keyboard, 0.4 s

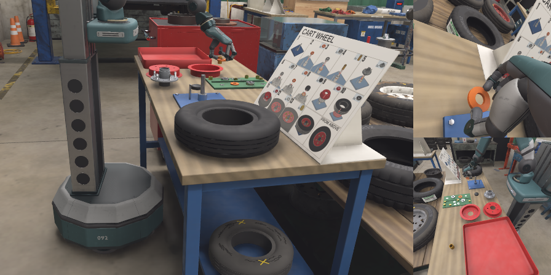R 76 317 1563, 0 100 1, 91 0 -41, 20, tips 17 22 107, 17 70 107, 6 45 64. Base. Camera 1261, 2 39 92, 100 -5 0

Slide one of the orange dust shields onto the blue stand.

> a47 r4 s77 e10 x15
